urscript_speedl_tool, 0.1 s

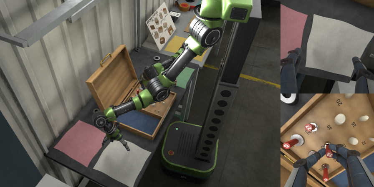R 38 1276 1224, 4 100 -5, 52 -6 -85, 5, tips 0 -11 145, 12 12 146, -12 11 146. L -143 1252 773, 0 100 0, 96 0 -29, 126, tips 0 75 145, 12 -74 147, -12 -74 147. Base. Camera 1357, 0 73 69, 100 0 0

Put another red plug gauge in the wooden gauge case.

speedl(in_tool([0.005, -0.002, 0.024, 0.00, 0.00, 0.00]), a=5) # right
rq_move(255) # right
set_thumb([0.000, 0.000, 0.000]) # right
set_index([0.000, 0.000, 0.000]) # right
set_middle([0.000, 0.000, 0.000]) # right
speedl(in_tool([0.000, 0.000, 0.000, 0.00, 0.00, 0.00]), a=5) # left
rq_move(0) # left
set_thumb([0.000, 0.000, 0.000]) # left
set_index([0.000, 0.000, 0.000]) # left
set_middle([0.000, 0.000, 0.000]) # left
set_base([0.000, 0.000, 0.00])
